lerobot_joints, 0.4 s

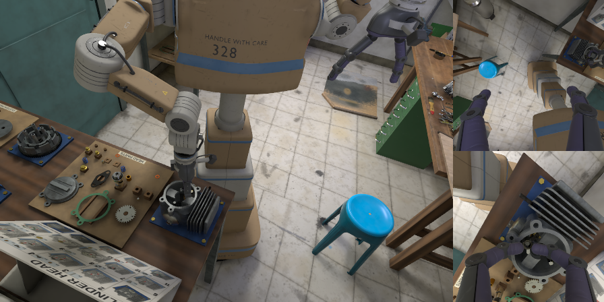R joints 89 19 -112 98 -67 -3 161, 362 -174 81, -1 1 -100, 99 12 -1, 12, tips 0 -16 130, 0 13 131. L joints 164 11 -140 94 -63 69 -114, 345 221 485, 0 0 -100, 0 -100 0, 126, tips 0 75 146, 0 -74 147. Torso joints 636. Base. Camera 841 -165 790, -66 14 -74, 9 99 10
{"right_j1.pos": 89.2, "right_j2.pos": 19.3, "right_j3.pos": -112.1, "right_j4.pos": 97.7, "right_j5.pos": -67.4, "right_j6.pos": -3.4, "right_j7.pos": 161.0, "right_grip.pos": 9, "right_thumb_x.pos": 0.0, "right_thumb_y.pos": -15.5, "right_thumb_z.pos": 130.4, "right_index_x.pos": 0.0, "right_index_y.pos": 12.7, "right_index_z.pos": 130.8, "left_j1.pos": 163.9, "left_j2.pos": 10.8, "left_j3.pos": -139.9, "left_j4.pos": 93.7, "left_j5.pos": -63.4, "left_j6.pos": 69.1, "left_j7.pos": -114.3, "left_grip.pos": 100, "left_thumb_x.pos": 0.0, "left_thumb_y.pos": 74.5, "left_thumb_z.pos": 146.0, "left_index_x.pos": 0.0, "left_index_y.pos": -74.1, "left_index_z.pos": 146.5, "t1.pos": 636.5, "forward.pos": 0.0, "left.pos": 0.0, "turn_left.pos": 0.0}

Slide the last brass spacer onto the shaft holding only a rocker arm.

{"right_j1.pos": 89.2, "right_j2.pos": 19.3, "right_j3.pos": -112.1, "right_j4.pos": 97.9, "right_j5.pos": -67.5, "right_j6.pos": -3.4, "right_j7.pos": 161.1, "right_grip.pos": 15, "right_thumb_x.pos": 0.0, "right_thumb_y.pos": -18.7, "right_thumb_z.pos": 130.5, "right_index_x.pos": 0.0, "right_index_y.pos": 17.2, "right_index_z.pos": 130.8, "left_j1.pos": 163.9, "left_j2.pos": 10.8, "left_j3.pos": -139.9, "left_j4.pos": 93.7, "left_j5.pos": -63.4, "left_j6.pos": 69.1, "left_j7.pos": -114.3, "left_grip.pos": 100, "left_thumb_x.pos": 0.0, "left_thumb_y.pos": 74.6, "left_thumb_z.pos": 146.0, "left_index_x.pos": 0.0, "left_index_y.pos": -74.1, "left_index_z.pos": 146.5, "t1.pos": 636.4, "forward.pos": 0.0, "left.pos": 0.0, "turn_left.pos": 0.0}
